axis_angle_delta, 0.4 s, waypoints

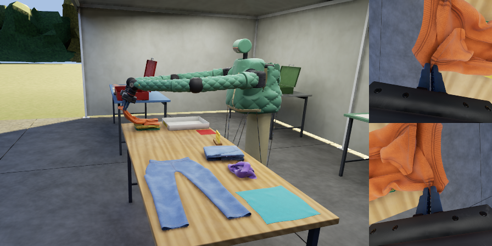R 1105 -182 193, 37 14 -92, 93 0 38, 4. L 1106 -36 194, 37 -14 -92, -93 1 -38, 5. Base. Camera 1306 2126 644, -30 -92 -25, -95 30 3

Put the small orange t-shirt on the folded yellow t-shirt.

right position: 1.0 0.1 -0.6; rotation: 0.02 -1.00 -0.02 1.5; gripper: 0.0
left position: 0.9 0.1 -0.5; rotation: -0.01 -1.00 -0.02 1.2; gripper: 0.7
base: 0.0 0.0 0.0
